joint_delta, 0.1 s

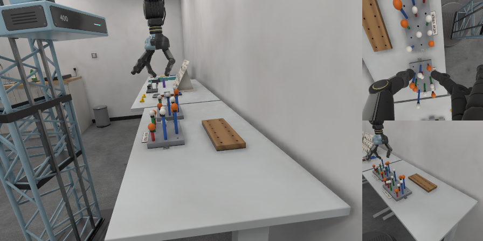R joints -15 43 29 136 -76 20 -67, 379 290 268, 0 1 -100, -100 0 0, 40, tips 0 -33 176, 30 125 157, 0 31 178, -30 123 159. Torso joints 843. Camera 635 -721 364, -16 93 -32, 99 14 -8

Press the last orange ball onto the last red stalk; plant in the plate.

R512497515495526511474501t500500500i500501500m500500500r500502499
